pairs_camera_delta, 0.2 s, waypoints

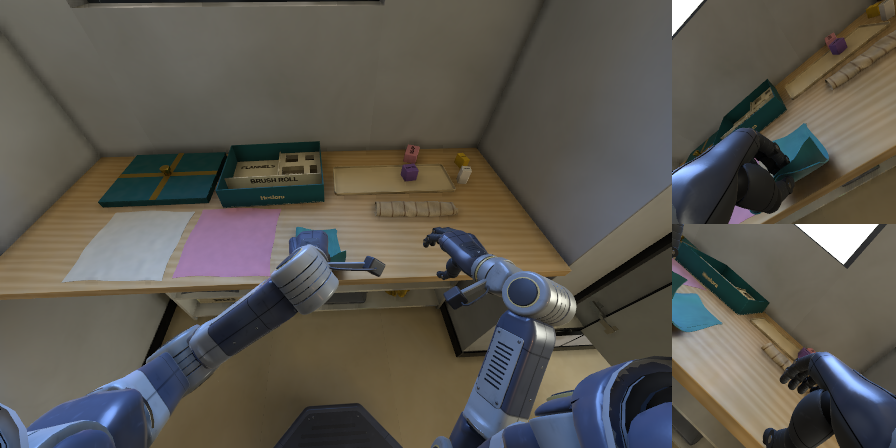R 234 81 596, -9 35 93, -24 -92 32, 59, tips 15 10 124, 21 84 126, 4 84 125, -13 85 121, -27 87 109. L -37 90 565, -1 55 84, 8 83 -55, 0, tips 16 -43 122, 22 -57 125, 4 -57 124, -13 -53 122, -27 -55 109. Base. Camera 1415, 0 -67 -74

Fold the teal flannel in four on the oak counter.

R: position x=+0 y=+0 z=+0 grip=-1 thumb thumb_x=+0 thumb_y=+0 thumb_z=+0 index index_x=+0 index_y=+0 index_z=+0 middle middle_x=+0 middle_y=+0 middle_z=+0 ring ring_x=+0 ring_y=+0 ring_z=+0 little little_x=+0 little_y=-2 little_z=+0 | L: position x=+0 y=-9 z=-10 rotation rx=-5.6 ry=+0.3 rz=-0.1 thumb thumb_x=+1 thumb_y=-13 thumb_z=-5 index index_x=-1 index_y=+10 index_z=-4 middle middle_x=+0 middle_y=+4 middle_z=-2 ring ring_x=+0 ring_y=-1 ring_z=+0 little little_x=-1 little_y=-1 little_z=+0 | base forward=+0 left=+0 turn_left=+0.0
